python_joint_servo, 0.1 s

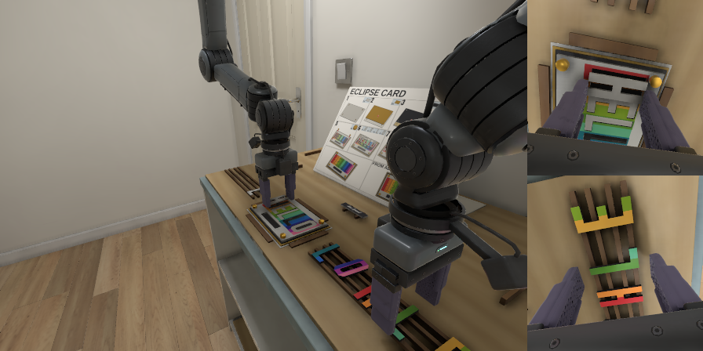R joints -23 68 -80 109 18 -38 -5, -51 -342 53, 0 0 -100, -99 17 0, 74. L joints 5 24 -95 99 -12 -75 7, 25 23 44, 0 1 -100, 99 -17 -1, 59. Torso joints 757. Base. Camera -324 -443 348, 51 77 -38, 81 -58 -8
right.servo_j([-0.409, 1.182, -1.394, 1.895, 0.316, -0.665, -0.095])
right.gripper.move(0.074)
left.servo_j([0.089, 0.425, -1.667, 1.734, -0.207, -1.302, 0.117])
left.gripper.move(0.059)
torso.move(0.757)
base.move(0.000, 0.000, 0.000)

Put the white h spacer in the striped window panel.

left.servo_j([0.105, 0.425, -1.687, 1.723, -0.196, -1.283, 0.116])
left.gripper.move(0.049)
